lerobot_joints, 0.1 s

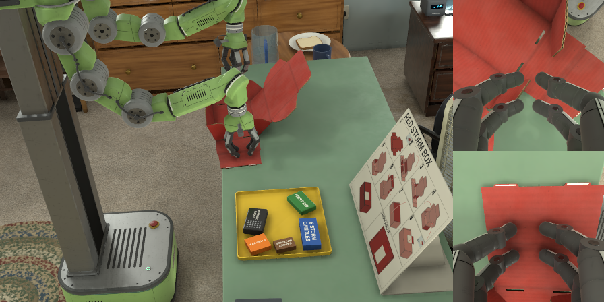R joints 0 11 25 72 50 -133 -135, 557 -196 19, 6 0 -100, -100 -7 -6, 24, tips 18 -20 146, 18 20 147, -18 20 147, -18 -20 147. L joints 2 4 62 45 76 -149 11, 547 160 112, -4 -24 -97, -60 79 -16, 12, tips 18 15 145, 18 -13 144, -18 -13 144, -18 13 144. Torso joints 739. Base. Camera 572 -1769 1172, -4 81 -59, 100 -1 -8
{"right_j1.pos": 0.1, "right_j2.pos": 11.2, "right_j3.pos": 25.3, "right_j4.pos": 72.1, "right_j5.pos": 49.5, "right_j6.pos": -133.4, "right_j7.pos": -134.8, "right_grip.pos": 19, "right_thumb_x.pos": 18.3, "right_thumb_y.pos": -20.2, "right_thumb_z.pos": 146.4, "right_index_x.pos": 18.4, "right_index_y.pos": 20.1, "right_index_z.pos": 146.9, "right_middle_x.pos": -18.4, "right_middle_y.pos": 20.2, "right_middle_z.pos": 146.9, "right_ring_x.pos": -18.4, "right_ring_y.pos": -19.6, "right_ring_z.pos": 146.9, "left_j1.pos": 2.5, "left_j2.pos": 4.2, "left_j3.pos": 61.9, "left_j4.pos": 44.7, "left_j5.pos": 75.9, "left_j6.pos": -149.3, "left_j7.pos": 10.6, "left_grip.pos": 9, "left_thumb_x.pos": 18.4, "left_thumb_y.pos": 14.7, "left_thumb_z.pos": 144.8, "left_index_x.pos": 18.4, "left_index_y.pos": -12.9, "left_index_z.pos": 144.5, "left_middle_x.pos": -18.4, "left_middle_y.pos": -13.0, "left_middle_z.pos": 144.3, "left_ring_x.pos": -18.4, "left_ring_y.pos": 12.8, "left_ring_z.pos": 144.5, "t1.pos": 738.7, "forward.pos": 0.0, "left.pos": 0.0, "turn_left.pos": 0.0}

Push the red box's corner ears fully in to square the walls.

{"right_j1.pos": 0.0, "right_j2.pos": 11.2, "right_j3.pos": 23.4, "right_j4.pos": 72.7, "right_j5.pos": 48.2, "right_j6.pos": -131.3, "right_j7.pos": -136.1, "right_grip.pos": 26, "right_thumb_x.pos": 18.3, "right_thumb_y.pos": -19.6, "right_thumb_z.pos": 146.5, "right_index_x.pos": 18.4, "right_index_y.pos": 27.6, "right_index_z.pos": 149.2, "right_middle_x.pos": -18.4, "right_middle_y.pos": 27.0, "right_middle_z.pos": 150.2, "right_ring_x.pos": -18.4, "right_ring_y.pos": -19.9, "right_ring_z.pos": 146.9, "left_j1.pos": 3.3, "left_j2.pos": 13.2, "left_j3.pos": 57.5, "left_j4.pos": 36.8, "left_j5.pos": 78.5, "left_j6.pos": -150.1, "left_j7.pos": -5.3, "left_grip.pos": 17, "left_thumb_x.pos": 18.4, "left_thumb_y.pos": 18.9, "left_thumb_z.pos": 146.4, "left_index_x.pos": 18.4, "left_index_y.pos": -19.5, "left_index_z.pos": 146.9, "left_middle_x.pos": -18.4, "left_middle_y.pos": -18.8, "left_middle_z.pos": 146.7, "left_ring_x.pos": -18.4, "left_ring_y.pos": 18.5, "left_ring_z.pos": 146.9, "t1.pos": 737.6, "forward.pos": 0.0, "left.pos": 0.0, "turn_left.pos": 0.0}
